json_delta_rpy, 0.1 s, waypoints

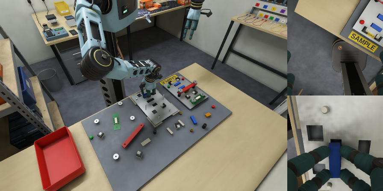R 308 -180 57, -15 3 -99, 85 -50 -14, 10, tips 19 -14 130, 19 13 131, -19 13 131, -19 -14 131. L 436 183 315, 0 0 -100, 0 -100 0, 112, tips 19 66 131, 19 -66 131, -19 -66 131, -19 66 131. Base. Camera 550 -733 716, -29 60 -75, 91 42 -1

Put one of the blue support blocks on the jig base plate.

{"right": {"position": {"x": -0.6, "y": -0.2, "z": -5.9}, "rotation": {"roll": -0.1, "pitch": -0.3, "yaw": 0.4}, "grip": 0.00, "thumb": {"thumb_x": 0.0, "thumb_y": 11.2, "thumb_z": -4.7}, "index": {"index_x": 0.0, "index_y": -18.6, "index_z": -8.9}, "middle": {"middle_x": 0.0, "middle_y": -18.5, "middle_z": -8.4}, "ring": {"ring_x": 0.0, "ring_y": 18.0, "ring_z": -8.3}}, "left": {"position": {"x": 0.3, "y": 0.2, "z": -0.1}, "rotation": {"roll": 0.0, "pitch": -0.1, "yaw": 0.0}}, "base": {"forward": 0.1, "left": -0.2, "turn_left": 0.0}}
